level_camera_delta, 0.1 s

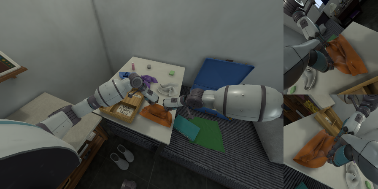R 202 614 396, 10 97 23, -92 0 39, 0, tips 21 51 153, 32 66 156, 7 58 153. L 78 612 449, 9 97 22, -92 0 38, 0, tips 20 -48 154, 27 -64 155, 6 -61 155. Base. Head 22 49. Camera 690, 0 75 66, 100 0 0

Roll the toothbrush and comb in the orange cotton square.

R495494489506500497500t503524490i497481492m500495497 L494492489507500497500t504471489i501520492m501508495 B500500500
